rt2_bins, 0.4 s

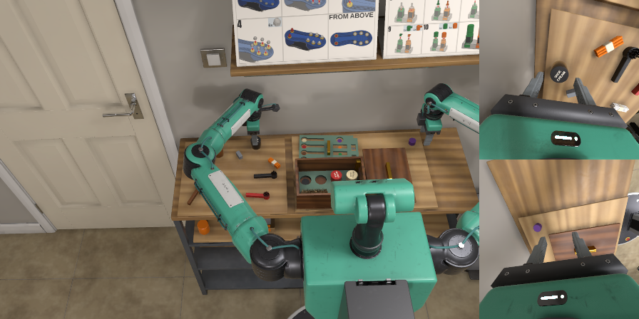R 633 -331 156, 0 0 -100, -100 2 0, 53. L 736 302 84, 0 0 -100, -100 2 0, 64. Base. Camera -534 214 1637, 59 8 -80, 1 -100 -9

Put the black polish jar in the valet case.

0 128 128 128 128 128 128 132 128 128 104 128 128 128 107 128 128 128
